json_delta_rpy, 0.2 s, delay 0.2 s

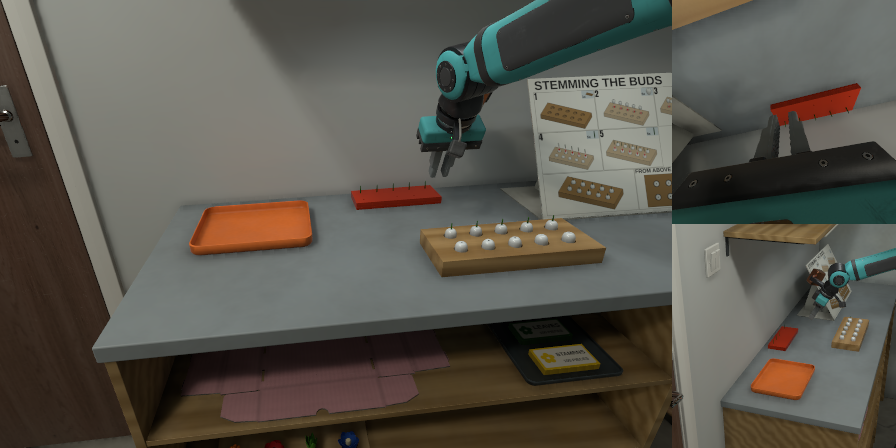R 729 -99 898, 44 -16 -88, 35 94 0, 14. Camera 107 411 1155, 82 -37 -43, -42 -91 -3

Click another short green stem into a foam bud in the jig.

{"arm": {"position": {"x": 38.0, "y": -19.2, "z": -16.4}, "rotation": {"roll": -0.8, "pitch": -1.0, "yaw": -5.4}}}
